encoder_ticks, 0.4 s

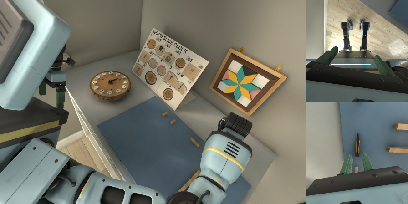R joints 138 85 -90 75 -91 100 -89, 448 -663 37, 1 1 -100, -98 19 0, 28. L joints 142 6 -69 107 -48 100 -82, 284 -26 176, -38 1 -93, -22 -97 8, 110. Torso joints 226. Base. Camera 62 -487 624, 66 20 -73, 41 -91 12
3619,3016,1022,2902,1008,3183,1035,28,3659,2119,1259,3265,1504,3183,1114,110,226,0,0,2048

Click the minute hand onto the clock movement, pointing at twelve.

3610,3017,1019,2903,1011,3171,1035,0,3659,2119,1259,3265,1504,3183,1114,110,226,0,0,2048
